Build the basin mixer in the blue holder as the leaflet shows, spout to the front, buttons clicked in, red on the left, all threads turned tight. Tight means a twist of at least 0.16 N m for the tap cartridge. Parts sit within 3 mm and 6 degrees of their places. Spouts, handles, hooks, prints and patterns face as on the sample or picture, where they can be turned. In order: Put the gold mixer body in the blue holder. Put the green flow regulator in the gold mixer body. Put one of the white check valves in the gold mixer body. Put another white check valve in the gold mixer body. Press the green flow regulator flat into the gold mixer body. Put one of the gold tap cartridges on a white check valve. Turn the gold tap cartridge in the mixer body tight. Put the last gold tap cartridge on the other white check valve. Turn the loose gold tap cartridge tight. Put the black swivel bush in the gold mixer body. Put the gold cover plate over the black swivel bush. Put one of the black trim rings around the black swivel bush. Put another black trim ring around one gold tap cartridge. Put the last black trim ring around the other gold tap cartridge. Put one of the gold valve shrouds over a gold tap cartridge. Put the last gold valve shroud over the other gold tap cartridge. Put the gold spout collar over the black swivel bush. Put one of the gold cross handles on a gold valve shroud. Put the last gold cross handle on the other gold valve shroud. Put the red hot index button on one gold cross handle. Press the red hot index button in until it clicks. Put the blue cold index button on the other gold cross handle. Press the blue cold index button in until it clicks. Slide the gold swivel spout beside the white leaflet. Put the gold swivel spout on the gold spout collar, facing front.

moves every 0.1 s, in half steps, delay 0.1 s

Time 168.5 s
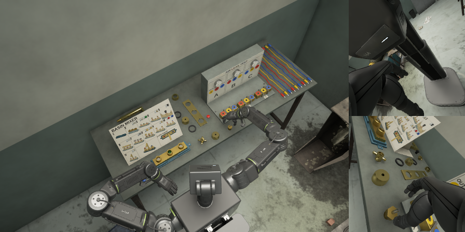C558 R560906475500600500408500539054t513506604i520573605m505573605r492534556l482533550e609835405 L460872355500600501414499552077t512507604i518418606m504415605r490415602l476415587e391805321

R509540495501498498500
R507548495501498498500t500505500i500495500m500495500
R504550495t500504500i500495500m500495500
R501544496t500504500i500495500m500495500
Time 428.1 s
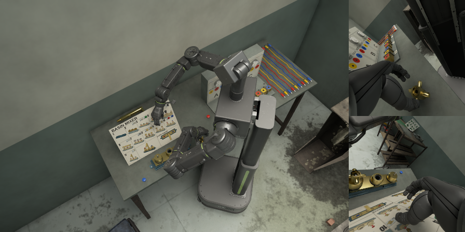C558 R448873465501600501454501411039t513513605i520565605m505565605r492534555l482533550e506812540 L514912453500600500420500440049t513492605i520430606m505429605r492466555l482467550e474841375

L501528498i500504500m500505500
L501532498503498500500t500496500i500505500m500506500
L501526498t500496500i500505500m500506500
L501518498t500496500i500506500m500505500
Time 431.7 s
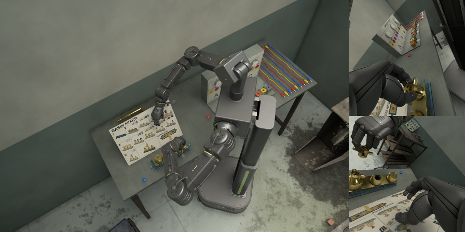C558 R448873465501600501454501411039t513513605i520565605m505565605r492534555l482533550e506812540 L481882423500600506452505413019t513478604i520447606m505446605r492464547l482465543e483814334

L366488475503468500500e491490505
L366502482504470501500e481498518
L372520487504472501500
L388540490503474502500
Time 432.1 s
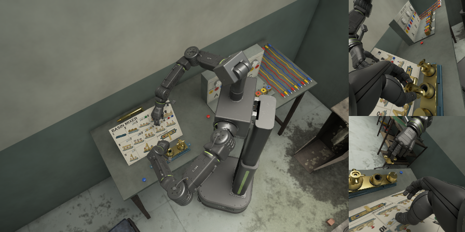C558 R448873465501600501454501411039t513513605i520565605m505565605r492534555l482533550e506812540 L458880418500600508469508405019t513478604i520447606m505446605r492464547l482465543e483811333

L427554493502480501500t501476491i499513495l500500499
L464558497
L492542501499494502500
hold
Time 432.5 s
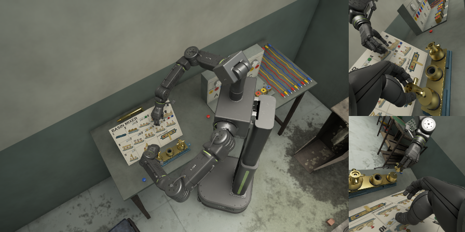C558 R448873465501600501454501411039t513513605i520565605m505565605r492534555l482533550e506812540 L442887416499599510482510402018t513478604i521447605m505446605r492464547l482465543e480816338

hold
hold
hold
hold
hold
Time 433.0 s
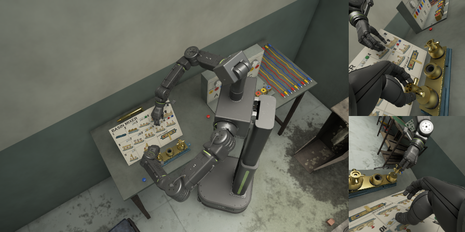C558 R448873465501600501454501411039t513513605i520565605m505565605r492534555l482533550e506812540 L442890417498600509483509402018t512478604i521448605m505446605r492464547l481465542e480817339

Lt504476491i497512496m500513494
hold
hold
L505498504
L503500505500498500500
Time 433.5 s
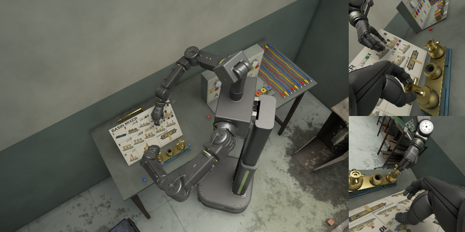C558 R448873465501600501454501411039t513513605i520565605m505565605r492534555l482533550e506812540 L442890417498600509483509402019t513478604i521447605m506446605r492464547l481465542e480817339

L504500508500496503500
L504502508500494503500
L504502508499494502500
L503504505
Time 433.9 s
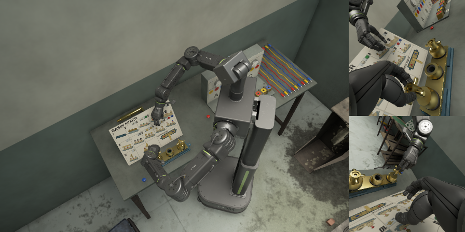C558 R448873465501600501454501411039t513513605i520565605m505565605r492534555l482533550e506812540 L442891418497600509485509402019t513478604i521447605m506446605r492464547l481465542e480817339

L503506502
L503508500
L503508500
L503508502
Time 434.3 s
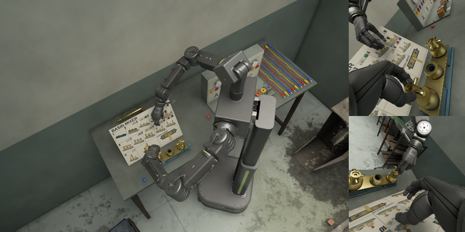C558 R448873465501600501454501411039t513513605i520565605m505565605r492534555l482533550e506812540 L442892418497600509486508401019t513478604i521447605m506446605r492464547l481465542e479818340

L503506502t504475491
hold
hold
hold
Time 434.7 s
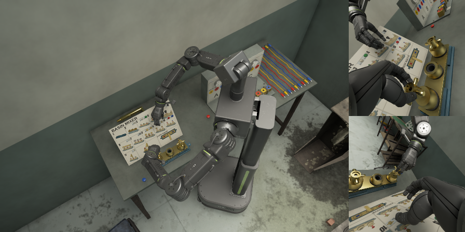C558 R449873465501600501454501411039t513513605i520565605m505565605r492534555l482533550e506812540 L442893418496600509486508401019t514478604i520447605m506447605r492464547l481465542e479818340

L503506500t504465484i497518493m498517492
L501508498t505460479i496521490m498519490
L501510498t505459478i496523490m499521489
L501512498
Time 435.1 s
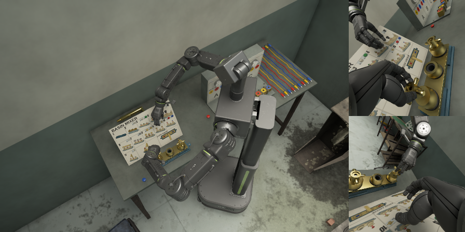C558 R448873465501600501454501411039t513513605i520565605m505565605r492534555l482533550e506812540 L442893418497600509486508401017t514477604i522447605m504447605r492464547l481465542e479819340

L503516500i494523489
L501518498
L501520498
L502522497t500461479i497526488m502518491
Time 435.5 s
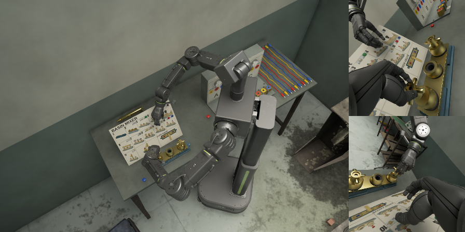C558 R449873465501600501454501411039t513513605i520565605m505565605r492534555l482533550e506812540 L442895418497600509486508401016t518476604i519446606m502449604r492464547l481465542e479819340

L502522497
L502524497
L504526495
L504528495t501460478i495523490m498520490
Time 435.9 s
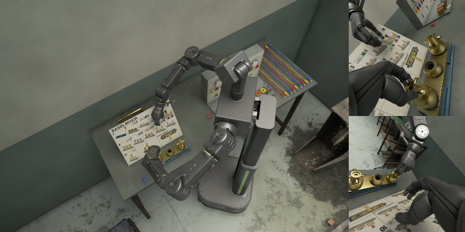C558 R449873465501600501454501411039t513513605i520565605m505565605r492534555l482533550e506812540 L442896419496599509486509401017t517477604i522447606m507447604r492464547l481465542e479820341

L500500500500500500500
hold
hold
hold
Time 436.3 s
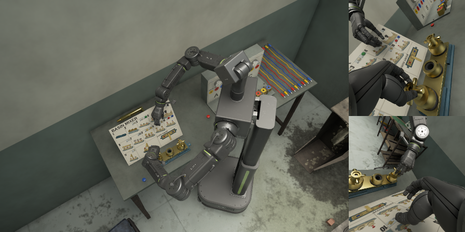C558 R448873465501600501454501411039t513513605i520565605m505565605r492534555l482533550e505812540 L442896419497599510486509401016t517476604i518446606m502448605r492464547l481465542e479821341

Li498525488
hold
hold
L501500498
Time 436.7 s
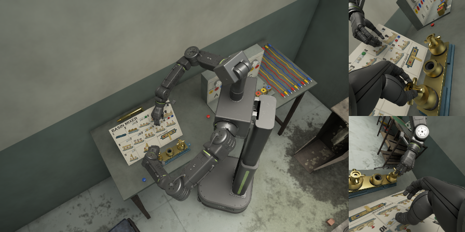C558 R448873465501600501454501411039t513513605i520565605m505565605r492534555l482533550e506812540 L442896419497599510486509401016t518476604i518446606m502448605r492464547l481465542e479821341

L501502496
L501506496
L501510496
L501514496t499462479m502520489
L501518496
L501522496
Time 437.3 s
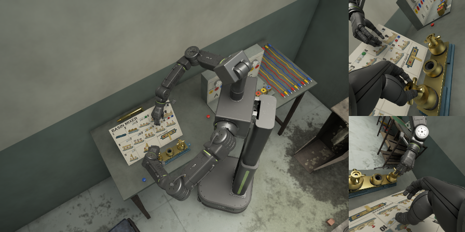C558 R449873465501600501454501411039t513513605i520565605m505565605r492534555l482533550e506812540 L442896418496599510486509401016t518475604i518445606m502448605r492464547l481465542e480821341

L502524497
L504526495t501461478i497524489
L504528495
L504528495
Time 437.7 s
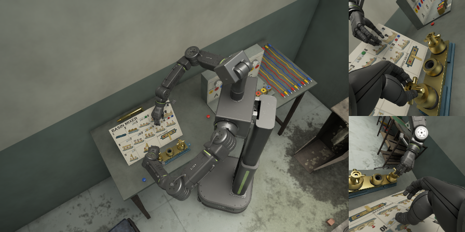C558 R449873465501600501454501411039t513513605i520565605m505565605r492534555l482533550e505812540 L441897418496599510486510401017t518476604i519446606m505447605r492464547l481465542e480821341

hold
hold
hold
hold
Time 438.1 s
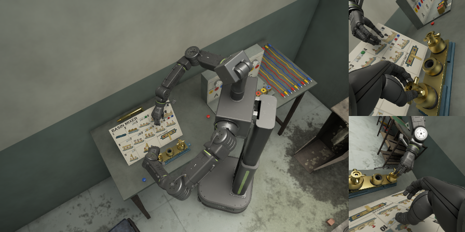C558 R449873465501600501454501411039t513513605i520565605m505565605r492534555l482533550e505812540 L441898418496599511486510401017t517477604i522447605m506447604r492464547l481465542e480822341

L505512497t501464483i495519492m498517492
L505508497t500484495i497508497m499508497
L505506497t500501500i500499500m500501500
L504504495m500499500
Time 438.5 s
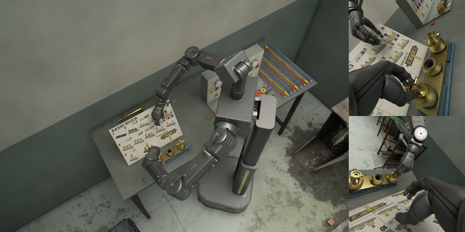C558 R449873465501600501454501411039t513513605i520565605m505565605r492534555l482533550e505812540 L441898418496599510486510401017t517478604i523447605m507447604r492464547l481465542e480822341

L504494498494500498500t501501500i500498500m500499500
L504484501491500495500t501502500i500498500m500498501
L507478511488500496500t501504499i500496499m500497500
L508476522487500494500t498507500i499491500m500491500r500501504l500501501
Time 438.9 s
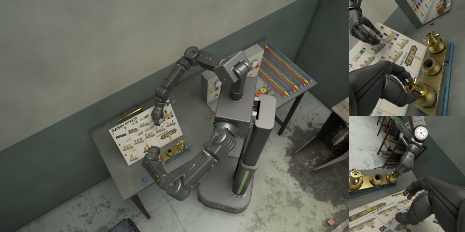C558 R448873465501600501454501411039t513513605i520565605m505565605r492534555l482533550e506812540 L441897418497600508486507401023t517480604i523444605m506444605r492464547l481465542e479821341

L509486530487502494500t497505500i498492500m499492500r500501503l501502504
L509494533488500496500t496503501i498495501m499495501r500502506l501503504e472490532
L507498523i498499500r500501504l501501505
L506500512496500499500t498500500r500501504
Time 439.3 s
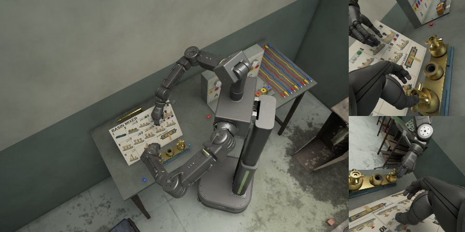C558 R448873465501600501454501411039t513513605i520565605m505565605r492534555l482533550e506812540 L443895422500600500486500401037t515486604i521436605m506436605r492465551l482467546e476819345

Lt499499500
Lr500500502l500500502
hold
L503498502
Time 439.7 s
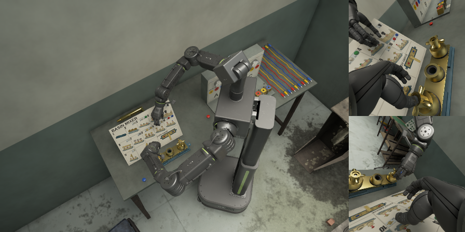C558 R448873465501600501454501411039t513513605i520565605m505565605r492534555l482533550e506812540 L443895423501600498486498401037t513485604i520436605m505436605r492466555l482467549e474818346

L502496504502500501500
L502496507504500501500
L503500505
L503508502
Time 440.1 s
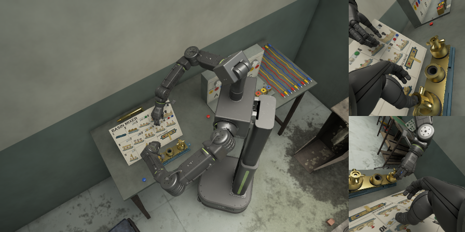C558 R448873465501600501454501411039t513513605i520565605m505565605r492534555l482533550e506812540 L443894424500600499486499401036t513485604i520436605m505436605r492466556l482467550e474818346

L502512501
L502514501
L502514501
L503516500
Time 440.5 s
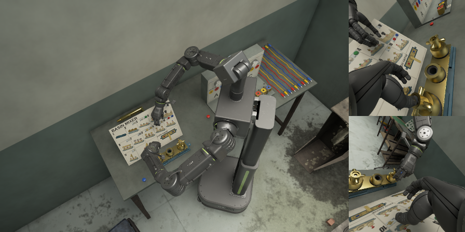C558 R448873465501600501454501411039t513513605i520565605m505565605r492534555l482533550e506812540 L443896424501600500486501401037t513485604i520436605m505436605r492466556l482467550e475819347

L503520500t499499500
L500522500
hold
L501520498t498497500
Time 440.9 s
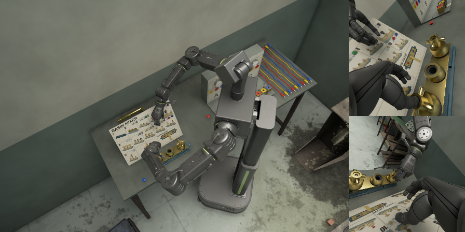C558 R449873465501600501454501411039t513513605i520565605m505565605r492534555l482533550e506812540 L443897424500600500486500401038t514487604i520436605m505436605r492466556l482467550e474820347

hold
Lt497496501
hold
R498496499 L504516501t497500501i500496500m500496500
R498482499 L509496505t496502501i500495500m500495500
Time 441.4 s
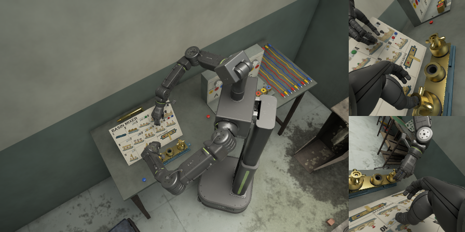C558 R449873465501600501454501411039t513513605i520565605m505565605r492534555l482533550e505812540 L443897424500600499486499401038t514487604i520436605m505436605r492466556l482467550e474820348

R498462499 L515476517t496503501
R500438500 L533466545504504501500t497502500
R503418500 L554462577504508501500t501502500
R509408502 L574474600502514501500t502501499e470498550
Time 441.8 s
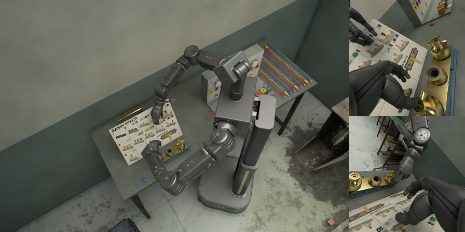C558 R448868465501600501454501411039t513513605i520565605m505565605r492534555l482533550e505809540 L444894427500600499486500401045t510489605i520431605m505431605r492466556l482467550e474819347

R508406506 L581484611502516501500e463504568
R511414522 L580492615500518500500e465510579
R512426540 L580496615503518500500t501500500e468518587
R521454560 L582500612501518498500e473520591
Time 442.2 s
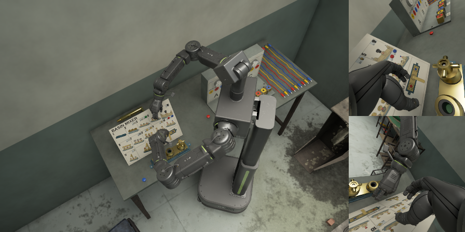C558 R449852466500600501454501411039t513513605i520565605m505565605r492534555l482533550e506802543 L457891445500600500477500403046t512490604i520431605m505431605r492466556l482467550e468819357

R526482577 L587504608502518501500e478522595
R529506585 L593508605502520501500e485526598
R529516585 L598512599502520501500e493528599
R527518572 L601518591500520500500
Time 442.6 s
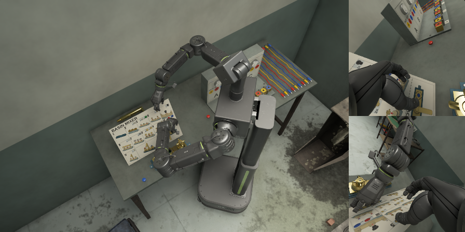C558 R451847476501600501454501411039t513513605i520565605m505565605r492534555l482533550e514800550 L469892462500600500468500405046t513490605i520431605m505431605r492466556l482467550e464823373

R521516557 L606524582500520500500
R514510534 L611530573503520500500
L613534567503520500500
L615538561503520500500
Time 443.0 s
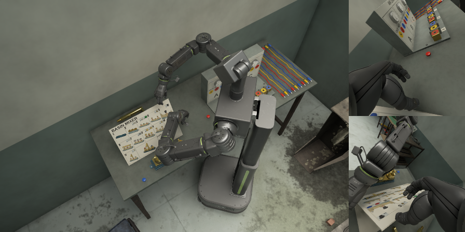C558 R456850489500600500454500411039t513513605i520565605m505565605r492534555l482533550e522801556 L488896479500600500455500411046t513490605i520431605m505431605r492466556l482467550e465829390

L617540558502518501500
L619542557502518501500
L616544557502516501500
L613548554502516501500e572558570
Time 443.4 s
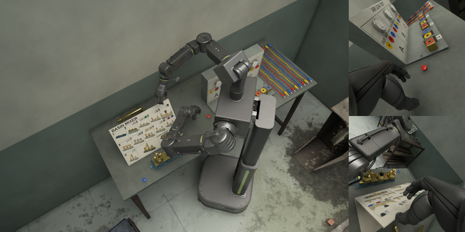C558 R456850489501600501454501411039t513513605i520565605m505565605r492534555l482533550e523801556 L508903490500600501446501416046t513490605i520431605m505431605r492466556l482467550e472837404

L604552550503514500500e587572554
L577554536503510500500e587572532
L546552519500506500500e573558515
L521536506
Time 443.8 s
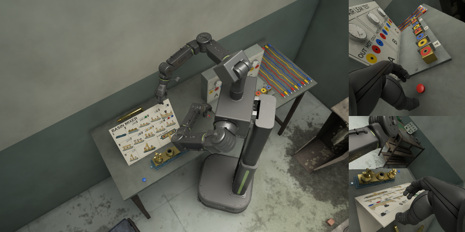C558 R456850490501600501454501411039t513513605i520565605m505565605r492534555l482533550e523801556 L526912500500600501438501421046t513490605i520431605m505431605r492466556l482467550e485848415

hold
hold
hold
hold
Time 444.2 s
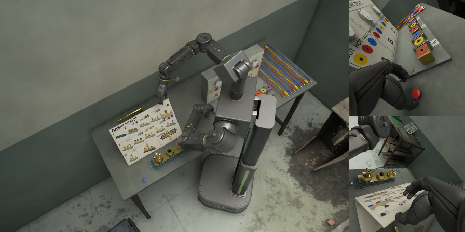C558 R456850489501600501454501411039t513513605i520565605m505565605r492534555l482533550e523801556 L528916501500600501437501422046t513490605i520431605m505431605r492466556l482467550e491852416

hold
hold
L501498496
R501498496 L501500493
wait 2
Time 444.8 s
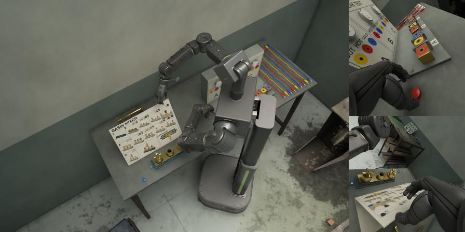C558 R456850489501600501454501411039t513513605i520565605m505565605r492534555l482533550e523801556 L528916500500600501438501422046t513490605i520431605m505431605r492466556l482467550e491852415

hold
hold
L500508500t500495500i500505500m500505500
L499518502e517512504
L496530502500502500500i500505500m500505500e530520501
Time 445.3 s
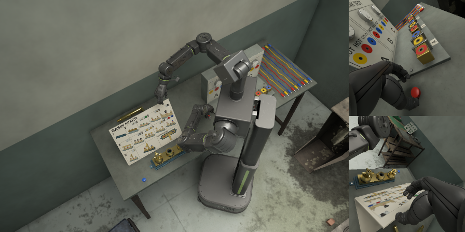C558 R456850489501600501454501411039t513513605i520565605m505565605r492534555l482533550e523801556 L528917500500600501438501422044t513489605i520432605m505432605r492466556l482467550e491852415

L497532500t500496500i500505500m500505500e537526499
L498528499t500496500i500505500m500505500e532522498
L501520498t500496500i500505500m500505500e525518497
Lt500496500i500505500m500505500
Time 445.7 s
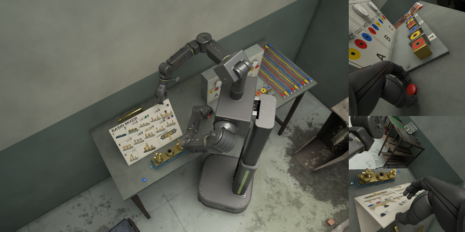C558 R456850489501600501454501411039t513513605i520565605m505565605r492534555l482533550e523801556 L527923501500600501437501422031t513483605i520440605m505440605r492466556l482467550e496856415

Lt500496500i500505500m500505500
Lt500495500i500505500m500505500
Lt500495500i500505500m500506500
Lt500495500i500505500m500506500
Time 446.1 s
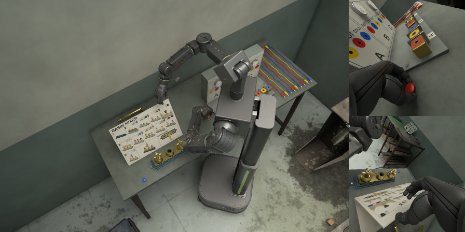C558 R456850489501600501454501411039t513513605i520565605m505565605r492534555l482533550e522801556 L527923501500600501437501422022t513479605i520445605m505445606r492466556l482467550e498857415

Lt500497499i500501499m500502499
Lt500492498i499503499m500503498r500500499l500500499
Lt501486496i499505498m500505497r500500497l500500498
Lt501485496i499506498l501500498
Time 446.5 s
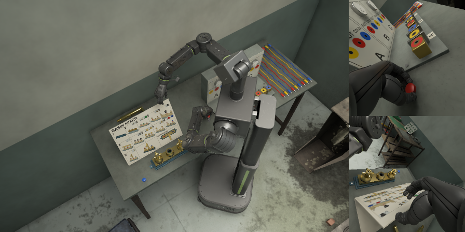C558 R456850489501600501454501411039t513513605i520565605m505565605r492534555l482533550e522801556 L528923501500600501437501422019t513478605i520447605m505447606r492466556l482467550e498857415

L501496496i499507498m499507497l501500498
L499482492r500500498l501500498e500504490
L493464484r500500498e497508475
L478446460500498500500r500500498l500500498
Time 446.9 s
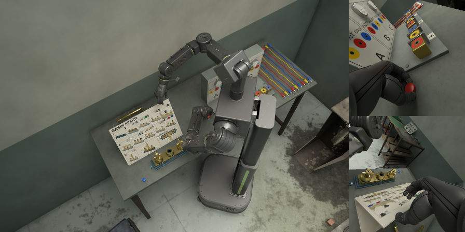C558 R456850489501600501454501411039t513513605i520565605m505565605r492534555l482533550e522801556 L527923501500600501437501422017t513477604i520447605m505447605r492466553l483467547e498857414

L462436436
L448434415500496500500r500500498l500500498
L442438403500496500500
L439442397498496499500
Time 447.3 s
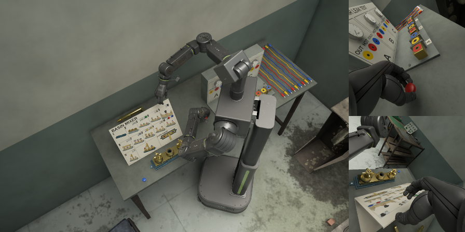C558 R456850489501600501454501411039t513513605i520565605m505565605r492534555l482533550e522801556 L521912490500600501438501421017t513477604i520447605m505447605r492466550l482467545e492857403

L437442396498496499500t501486496r499499498l500499499
L437444396498496499500
L437444396500496500500
L433448395500494500500
